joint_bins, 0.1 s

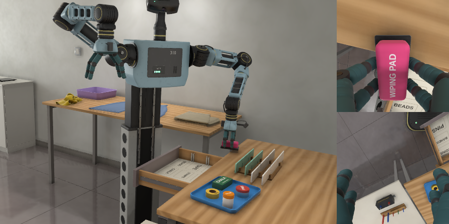R joints 15 125 -5 112 -54 89 105, 357 -404 1253, 0 0 -100, 0 100 0, 112, tips 19 -66 131, 19 66 131, -19 66 131, -19 -66 131. L joints 67 86 -118 127 -128 53 8, 257 330 859, -1 0 -100, 68 -73 0, 33, tips 19 24 130, 19 -25 131, -19 -25 131, -19 25 131. Torso joints 819. Base. Camera 1585 -885 1411, -83 52 -22, 52 85 5

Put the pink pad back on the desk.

128 128 128 128 128 128 128 255 128 128 128 128 128 128 128 128 128 128 128 128 129 130 132 115 141 125 115 43 128 128 128 128 128 128 128 128 128 128 128 128 128 128 128 128
